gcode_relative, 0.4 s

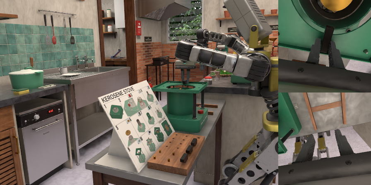R 356 -212 1041, 0 0 -100, 2 -100 0, 45. L 414 -31 983, 0 0 -100, 100 1 0, 18. Base. Camera 35 1324 1207, 44 -87 -20, -90 -44 -4

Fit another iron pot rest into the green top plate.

T2 G91 G1 X-0.1 Y0.1 Z7.9 A0.0 B0.0 C0.0 S25.1
